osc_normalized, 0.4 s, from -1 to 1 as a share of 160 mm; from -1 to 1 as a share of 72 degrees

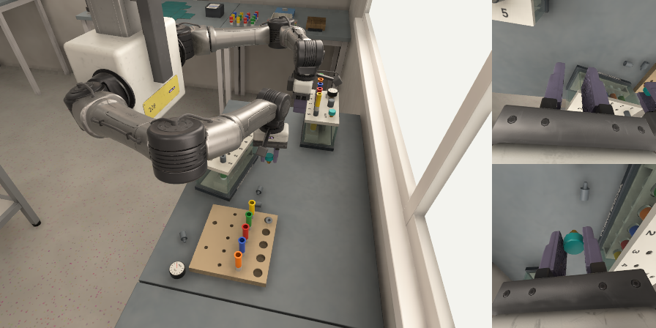R 477 -75 152, 0 0 -100, -97 -23 0, 25. L 521 121 217, 0 0 -100, 10 -100 0, 26. Base. Camera 636 -747 739, -24 70 -67, 94 33 1

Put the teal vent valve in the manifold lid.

[-0.424, 0.275, 0.075, -0.001, 0.001, 0.367, 0.58, 0.000, 0.000, 0.000, 0.000, 0.000, 0.000, 0.45, 0.000, 0.000, 0.000]
